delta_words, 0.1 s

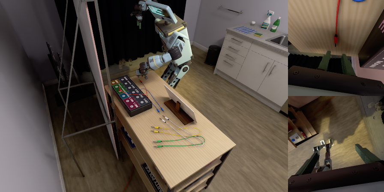R -63 719 2110, 0 100 0, -24 0 97, 110. L -39 998 1442, -16 84 52, -96 0 -30, 33. Base. Camera 1086, 0 66 75, 100 0 0

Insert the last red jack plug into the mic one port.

R right 0 L right 7 down 30 away 10 tipaway 5 ccw 6 tipleft 2 B500500500
